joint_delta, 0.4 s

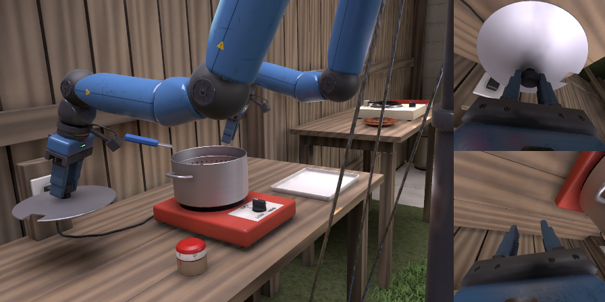R joints 20 7 96 11 -86 -35, 531 -334 175, 33 8 -94, -27 96 -1, 47. L joints -1 20 77 -5 -78 16, 635 223 172, 33 8 -94, -26 97 0, 35. Torso joints 800. Base. Camera -75 762 423, 48 -85 -23, -88 -48 -6

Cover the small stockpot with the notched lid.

L477502663511338458491 B500500500
